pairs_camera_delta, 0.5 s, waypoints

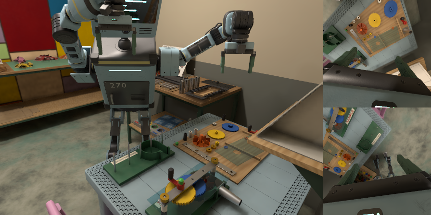R -163 -206 731, -2 92 39, -100 1 -9, 110. L 334 -166 892, 1 94 34, 100 2 -8, 110. Base. Camera 1308, 2 -92 -40

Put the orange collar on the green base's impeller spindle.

R: position x=+0 y=+0 z=+0 | L: position x=+75 y=+70 z=+55 rotation rx=-2.3 ry=+26.7 rz=+5.7 | base forward=+0 left=+0 turn_left=+0.0
